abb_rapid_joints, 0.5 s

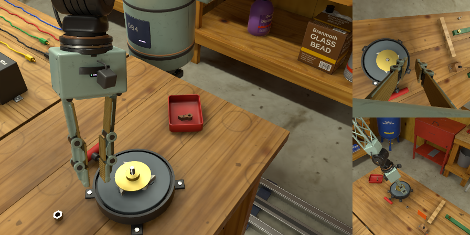R joints -33 38 111 6 5 -40, 748 471 111, 35 24 -90, 88 -41 24, 28. Torso joints 151. Camera 963 854 660, -55 -45 -70, -62 78 -1
MoveAbsJ [-33.1,38.4,111.4,6.0,5.0,-40.5], vmax, fine, tool0;
g_MoveTo 28.1;
Set_torso [150.8];

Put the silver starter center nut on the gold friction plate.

MoveAbsJ [-31.4,41.7,102.3,1.4,19.6,-51.6], vmax, fine, tool0;
